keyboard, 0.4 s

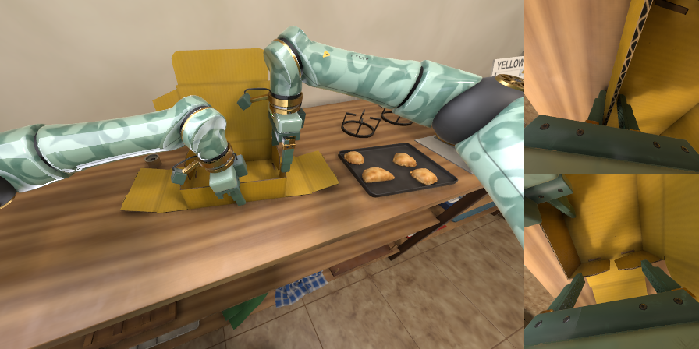R 47 281 364, 0 100 0, -16 0 99, 101. L -56 350 277, 24 97 4, -16 0 99, 21. Base. Camera 367, 0 70 71, 100 0 0

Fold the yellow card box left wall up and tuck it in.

R> a1 f2 s2 i1 x10 L> r2 x1
